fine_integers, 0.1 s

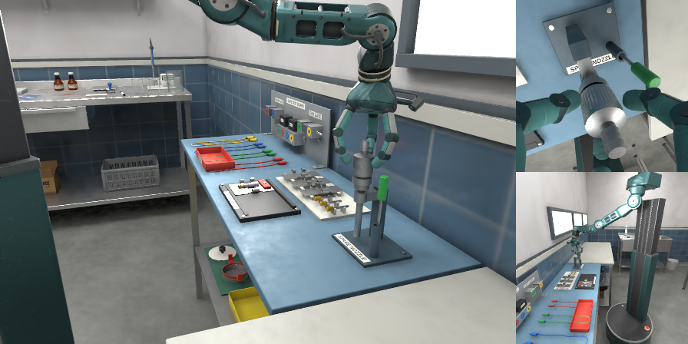R 385 -463 189, -28 -6 -96, -94 -19 29, 46, tips 0 -32 153, 27 16 153, -27 16 152. Base. Camera -304 -742 406, 74 59 -32, 62 -79 0
38480,-46281,18856,22506,-18388,-2687,4636,0,-3174,15267,2727,1575,15251,-2703,1561,15222,0,0,0

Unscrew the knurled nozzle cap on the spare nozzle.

38470,-46366,18835,17389,-23856,-3446,4643,0,-3171,15272,2743,1568,15245,-2692,1539,15215,17,0,-4
